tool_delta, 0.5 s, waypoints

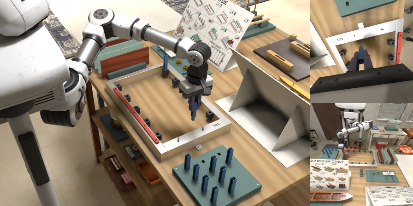R 141 847 965, 0 100 -1, -87 0 -49, 13. Base. Camera 992, 0 65 76, 100 0 0

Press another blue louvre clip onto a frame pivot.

R305429502500500500487 B500500500
